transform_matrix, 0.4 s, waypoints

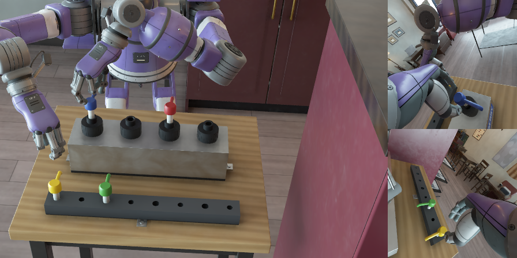R 627 -219 996, -1 0 -100, 83 55 0, 33, tips 15 25 123, 23 73 125, 7 74 124, -10 40 65. L 483 -128 1043, -1 -3 -100, -65 76 -2, 42, tips 15 -19 124, 24 -76 126, 6 -76 126, -10 -41 60. Base. Camera 1550 -22 1789, -77 11 -63, 10 99 5
right matrix: -0.551 0.835 -0.006 0.627 0.835 0.551 0.003 -0.219 0.005 -0.003 -1.000 0.996; gripper: 0.033; thumb: 0.015 0.025 0.123; index: 0.023 0.073 0.125; middle: 0.007 0.074 0.124; ring: -0.010 0.040 0.065
left matrix: -0.757 -0.653 -0.011 0.483 -0.653 0.757 -0.031 -0.128 0.028 -0.016 -0.999 1.043; gripper: 0.042; thumb: 0.015 -0.019 0.124; index: 0.024 -0.076 0.126; middle: 0.006 -0.076 0.126; ring: -0.010 -0.041 0.060
base: 0.000 0.000 0.000

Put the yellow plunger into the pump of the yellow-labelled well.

right matrix: -0.685 0.729 0.006 0.653 0.729 0.685 0.002 -0.216 -0.002 0.006 -1.000 0.938; gripper: 0.045; thumb: 0.015 0.017 0.124; index: 0.024 0.077 0.125; middle: 0.007 0.077 0.125; ring: -0.010 0.040 0.067
left matrix: -0.755 -0.655 -0.009 0.495 -0.655 0.755 -0.016 -0.030 0.018 -0.006 -1.000 1.059; gripper: 0.046; thumb: 0.015 -0.017 0.124; index: 0.024 -0.077 0.125; middle: 0.006 -0.077 0.126; ring: -0.010 -0.041 0.066
